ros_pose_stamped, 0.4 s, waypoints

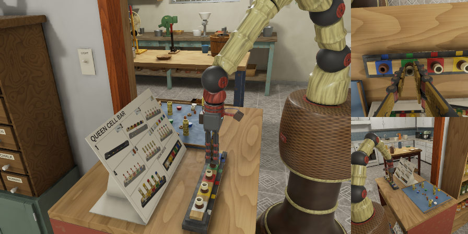R 597 310 79, 0 0 -100, 36 93 0, 19. Base. Camera 750 1093 595, -3 -91 -42, -100 5 -4
pose: {position: {x: 0.5972, y: 0.3097, z: 0.0789}, orientation: {x: -0.184, y: -0.983, z: 0.001, w: 0.001}}
gripper: {position: 0.0191}
base: {forward: 0.0000, left: 0.0000, turn_left: 0.000}

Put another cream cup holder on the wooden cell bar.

pose: {position: {x: 0.5966, y: 0.3095, z: 0.0720}, orientation: {x: -0.184, y: -0.983, z: 0.000, w: 0.000}}
gripper: {position: 0.0097}
